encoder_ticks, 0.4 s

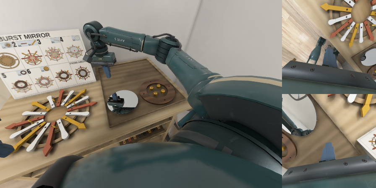R joints 91 29 -80 73 -92 102 -91, 552 -172 886, -2 -2 -100, 70 71 -3, 0. L joints 132 50 -111 127 -61 82 -87, 329 166 946, 0 -6 -100, 38 -92 6, 0. Torso joints 259. Base. Head -37 46. Camera 93 -49 1189, 56 -42 -72, -61 -80 0
3081,2374,1137,2883,997,3205,1012,0,3550,2620,781,3493,1359,2976,1054,0,259,0,0,2048,1624,2569

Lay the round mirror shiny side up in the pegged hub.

3074,2412,1144,2932,1017,3231,1387,0,3545,2463,753,3502,1317,2813,1526,0,258,0,0,2048,1625,2569
